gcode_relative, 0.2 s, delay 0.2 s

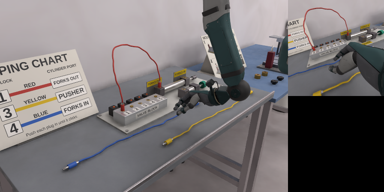R 475 99 942, 48 63 -61, 78 -63 -3, 13, tips 15 27 125, 16 67 126, 6 43 74. Base. Camera -40 862 1403, 61 -68 -41, -74 -67 1

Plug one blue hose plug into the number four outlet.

G91 G1 X13.9 Y42.7 Z-5.5 A-0.6 B0.4 C4.9 S12.8
